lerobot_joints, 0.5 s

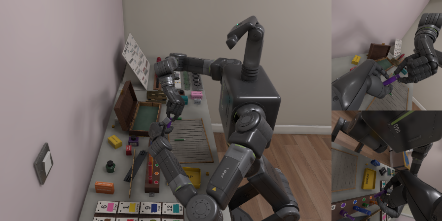R joints 78 42 -66 125 114 -72 -72, 296 -34 250, 26 34 -90, -81 59 -2, 3, tips 15 34 124, 16 58 125, 7 45 63, -10 42 56, -22 41 51. L joints 51 50 -67 122 109 -31 30, 312 -15 215, -55 -75 -36, -81 59 0, 10, tips 15 -29 124, 16 -64 126, 7 -45 63, -10 -43 56, -22 -42 51. Torso joints 312. Base. Camera 310 999 980, 1 -83 -56, -100 -2 2
{"right_j1.pos": 78.1, "right_j2.pos": 42.3, "right_j3.pos": -65.7, "right_j4.pos": 124.6, "right_j5.pos": 113.6, "right_j6.pos": -71.7, "right_j7.pos": -72.5, "right_grip.pos": 3, "right_thumb_x.pos": 15.0, "right_thumb_y.pos": 33.8, "right_thumb_z.pos": 124.2, "right_index_x.pos": 15.8, "right_index_y.pos": 58.0, "right_index_z.pos": 125.4, "right_middle_x.pos": 6.6, "right_middle_y.pos": 44.9, "right_middle_z.pos": 63.1, "right_ring_x.pos": -10.2, "right_ring_y.pos": 42.2, "right_ring_z.pos": 56.3, "right_little_x.pos": -21.8, "right_little_y.pos": 41.4, "right_little_z.pos": 51.3, "left_j1.pos": 51.3, "left_j2.pos": 50.4, "left_j3.pos": -66.5, "left_j4.pos": 121.9, "left_j5.pos": 108.8, "left_j6.pos": -30.8, "left_j7.pos": 30.1, "left_grip.pos": 10, "left_thumb_x.pos": 15.2, "left_thumb_y.pos": -29.4, "left_thumb_z.pos": 124.3, "left_index_x.pos": 15.7, "left_index_y.pos": -63.5, "left_index_z.pos": 125.6, "left_middle_x.pos": 6.6, "left_middle_y.pos": -45.1, "left_middle_z.pos": 62.9, "left_ring_x.pos": -10.0, "left_ring_y.pos": -42.6, "left_ring_z.pos": 56.1, "left_little_x.pos": -22.1, "left_little_y.pos": -41.6, "left_little_z.pos": 51.0, "t1.pos": 312.3, "forward.pos": 0.0, "left.pos": 0.0, "turn_left.pos": 0.0}

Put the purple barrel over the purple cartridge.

{"right_j1.pos": 78.1, "right_j2.pos": 42.3, "right_j3.pos": -65.7, "right_j4.pos": 124.6, "right_j5.pos": 113.6, "right_j6.pos": -71.7, "right_j7.pos": -72.4, "right_grip.pos": 0, "right_thumb_x.pos": 15.2, "right_thumb_y.pos": 42.9, "right_thumb_z.pos": 121.5, "right_index_x.pos": 16.9, "right_index_y.pos": 49.0, "right_index_z.pos": 122.5, "right_middle_x.pos": 6.5, "right_middle_y.pos": 44.9, "right_middle_z.pos": 62.9, "right_ring_x.pos": -10.6, "right_ring_y.pos": 42.0, "right_ring_z.pos": 56.5, "right_little_x.pos": -21.1, "right_little_y.pos": 40.6, "right_little_z.pos": 51.4, "left_j1.pos": 50.8, "left_j2.pos": 51.7, "left_j3.pos": -63.5, "left_j4.pos": 120.4, "left_j5.pos": 113.4, "left_j6.pos": -33.8, "left_j7.pos": 26.5, "left_grip.pos": 11, "left_thumb_x.pos": 15.4, "left_thumb_y.pos": -28.4, "left_thumb_z.pos": 124.3, "left_index_x.pos": 15.7, "left_index_y.pos": -64.9, "left_index_z.pos": 125.6, "left_middle_x.pos": 6.7, "left_middle_y.pos": -43.9, "left_middle_z.pos": 69.9, "left_ring_x.pos": -10.0, "left_ring_y.pos": -40.7, "left_ring_z.pos": 62.7, "left_little_x.pos": -21.7, "left_little_y.pos": -39.4, "left_little_z.pos": 56.4, "t1.pos": 312.3, "forward.pos": 0.0, "left.pos": 0.0, "turn_left.pos": 0.0}
